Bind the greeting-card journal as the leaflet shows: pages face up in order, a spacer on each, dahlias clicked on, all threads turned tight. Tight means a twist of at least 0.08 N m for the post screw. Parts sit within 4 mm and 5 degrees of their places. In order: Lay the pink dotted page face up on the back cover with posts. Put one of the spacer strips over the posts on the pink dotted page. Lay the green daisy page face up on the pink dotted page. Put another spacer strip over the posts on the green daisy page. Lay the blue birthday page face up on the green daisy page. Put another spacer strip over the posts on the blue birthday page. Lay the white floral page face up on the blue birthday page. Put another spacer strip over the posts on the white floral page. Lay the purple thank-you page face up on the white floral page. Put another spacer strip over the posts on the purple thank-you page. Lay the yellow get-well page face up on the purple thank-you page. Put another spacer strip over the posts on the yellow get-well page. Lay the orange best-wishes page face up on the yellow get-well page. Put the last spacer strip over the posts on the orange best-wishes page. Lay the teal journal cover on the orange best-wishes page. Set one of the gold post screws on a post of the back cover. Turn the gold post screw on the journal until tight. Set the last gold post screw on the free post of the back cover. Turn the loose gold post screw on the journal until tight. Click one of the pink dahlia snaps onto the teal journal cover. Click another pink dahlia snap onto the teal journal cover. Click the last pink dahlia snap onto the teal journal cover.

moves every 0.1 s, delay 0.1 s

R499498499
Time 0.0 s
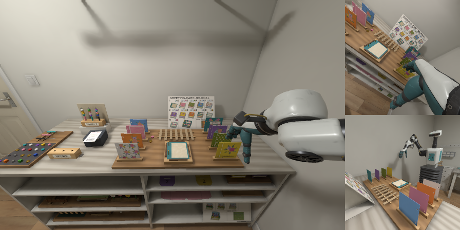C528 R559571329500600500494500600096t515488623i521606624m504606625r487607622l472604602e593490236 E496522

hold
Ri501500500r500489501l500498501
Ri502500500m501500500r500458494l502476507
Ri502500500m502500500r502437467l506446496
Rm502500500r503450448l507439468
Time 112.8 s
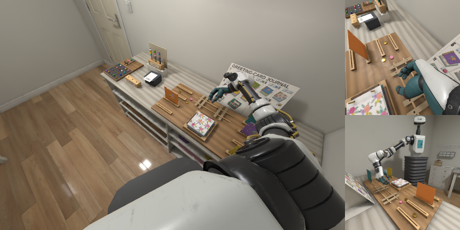C555 R570645386449579466492535593026t515527625i524567626m507567625r490540566l478539560e593590299 E475555

R493505509512485494500
R489509515518476491500
R487511518522470489500
R486513521525465486500
R486516522526463484500
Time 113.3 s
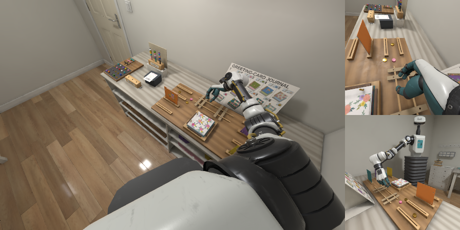C555 R568650392470591473464515592026t515527625i524567626m507567625r490540566l478539560e586595303 E475555

R486518521525464484500
R487520518523468485500
R491523511516478490500
R495524505509488494500
R499516500
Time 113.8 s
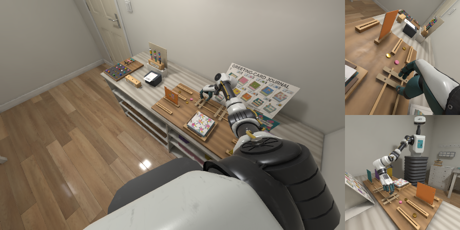C555 R564661402499600498425500567026t515527625i524567626m507567625r490540566l478539560e572598310 E475555

R499506499
hold
hold
hold
R500504496
R501511495
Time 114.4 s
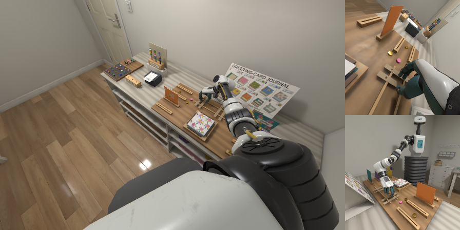C555 R564664403500600500424500565026t515527625i524567626m507567625r490540566l478539560e569599312 E475555

R500514495
R499511497
R498506498
R499502498
hold
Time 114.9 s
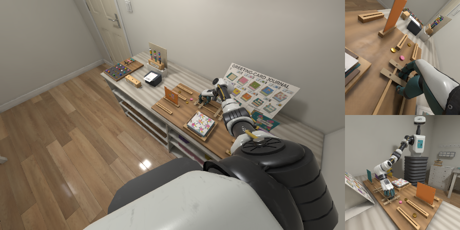C555 R564670402500600500424500565025t515527625i524567626m507567625r490540566l478539560e567599313 E475555

hold
Rm499500501
Rt500505500i500494500m499496501
R499497498m500495500
Rt500505500i499494500m500494500
Rt500505500i499494500m500494500
Rt500500499i500498500m500494500
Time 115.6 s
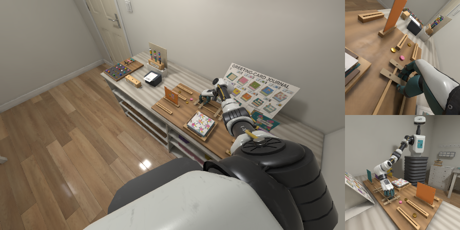C555 R564670402500600500424500565017t515531625i524562626m506563626r490540566l478539560e567599313 E475555

Rt501506498i500497498m500498498r500500499l501500499
Rt501513496i499495498m500496497r500500497l501500497
Rt502519494i499493497m500495496
Rt501517495r500500497l501500497
Ri499492497m499493497r500500497l501500497
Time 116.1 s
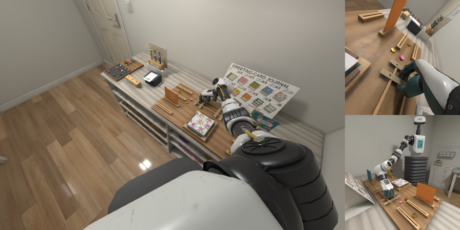C555 R564670402500600500424500565013t515532624i524561625m507561625r490540564l479539557e567599313 E475555

Rr500500497
Rt502515495r500500497l500500498
Ri498492498r500500497l500500498
hold
R499492498r500501498l500501498
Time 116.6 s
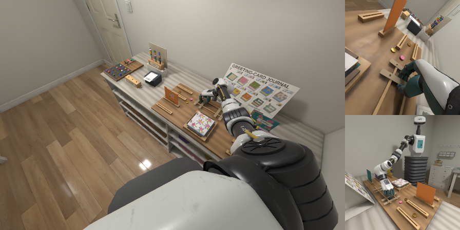C555 R564670402500600500424500565013t515533624i524560625m506561625r490540559l479539554e567599313 E475555

R499481498
R497471494
R492465486498500500500r499501499l500501499
R485465475496500500500
R478468465495500499500
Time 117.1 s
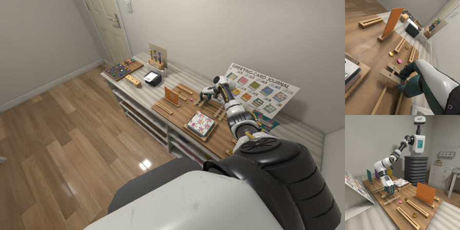C555 R563662400500600499424501565013t515533624i524561626m506561625r490541557l479540552e573600308 E475555

R473473457495500498500r500501499l500501499
R469475450496500497500
R467477445497500496500
R466481442498500496500
R469487443498500496500
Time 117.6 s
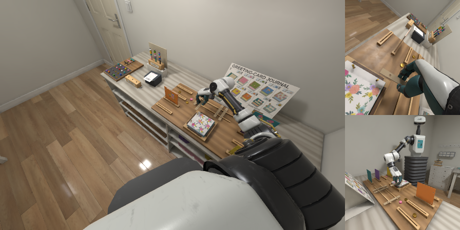C555 R550649380505600493425508565013t515533624i524561626m506561625r490542556l478542551e588602292 E475555

R475498452499500497500
R481509465
R489519481500499499500
R495522493
R498515499
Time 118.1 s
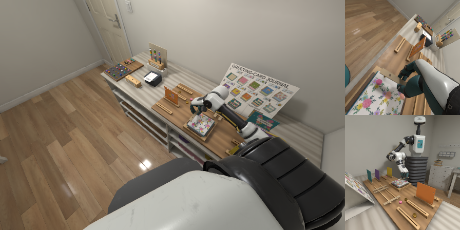C555 R540650360509599492425512565013t515533624i524561626m506561625r490542556l478542551e592605280 E475555

R499506501
hold
hold
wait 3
R499499501
hold
